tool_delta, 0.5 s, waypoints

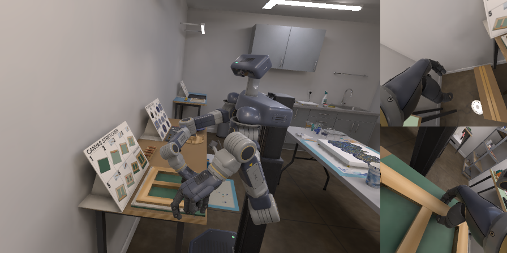R 59 598 837, 0 100 -1, 100 0 -9, 34, tips 15 22 124, 24 71 125, 7 71 125, -11 42 56, -22 42 51. L 41 413 484, -1 100 0, 95 1 32, 58, tips 15 -10 125, 23 -83 125, 7 -83 125, -10 -40 66, -22 -39 59. Base. Camera 626, 3 31 95, 100 -9 0

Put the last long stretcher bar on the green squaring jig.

R500497495500500500508t500495500i500505500m500505501r500500500l501499500 L500500500500500500501t500500500i500500500m500500500r500500500l500500500 B500500500
